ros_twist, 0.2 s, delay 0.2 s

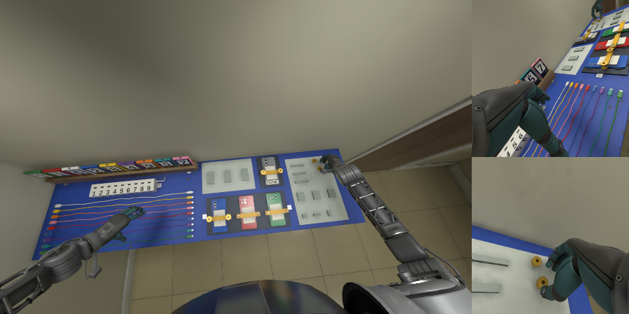R 409 -521 39, -1 1 -100, 89 -45 -1, 38, tips 14 21 124, 24 73 125, 6 74 125, -10 40 66. L 252 414 155, 0 0 -100, -82 57 0, 96, tips 15 12 123, 21 -106 124, 4 -106 125, -13 -107 122. Base. Head -9 69. Camera 215 -9 864, 36 -5 -93, -15 -99 0

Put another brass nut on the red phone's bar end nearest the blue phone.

right_twist: {linear: {x: -0.004, y: -0.004, z: -0.041}, angular: {x: -0.03, y: 0.02, z: -0.40}}
right_gripper: {position: 0.038}
right_thumb: {thumb_x: 0.000, thumb_y: 0.000, thumb_z: 0.000}
right_index: {index_x: 0.000, index_y: 0.000, index_z: 0.000}
right_middle: {middle_x: 0.000, middle_y: 0.000, middle_z: 0.000}
right_ring: {ring_x: 0.000, ring_y: 0.000, ring_z: 0.000}
left_twist: {linear: {x: 0.000, y: 0.000, z: 0.000}, angular: {x: 0.00, y: 0.00, z: 0.00}}
left_gripper: {position: 0.096}
left_thumb: {thumb_x: 0.000, thumb_y: 0.000, thumb_z: 0.000}
left_index: {index_x: 0.000, index_y: 0.000, index_z: 0.000}
left_middle: {middle_x: 0.000, middle_y: 0.000, middle_z: 0.000}
left_ring: {ring_x: 0.000, ring_y: 0.000, ring_z: 0.000}
cmd_vel: {linear: {x: 0.000, y: 0.000}, angular: {z: 0.00}}
head: {pan: 0.00, tilt: 0.00}
